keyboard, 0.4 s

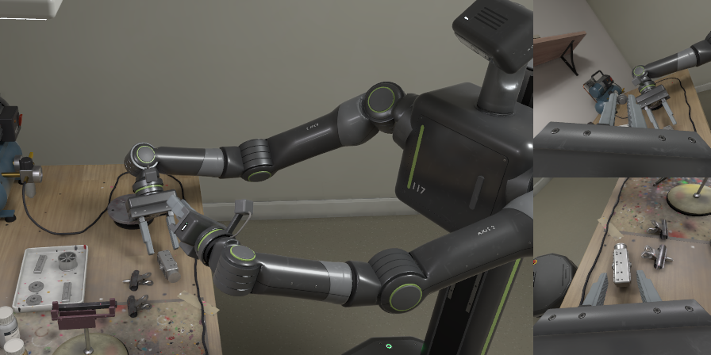R -168 819 1035, 33 67 -67, -90 1 -43, 46. L -117 620 911, -56 -3 83, 62 64 45, 17. Camera 858, 4 51 86, 100 -8 0

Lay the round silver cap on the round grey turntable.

R> d1 r71 s12 k2 e3 l17 L> x6
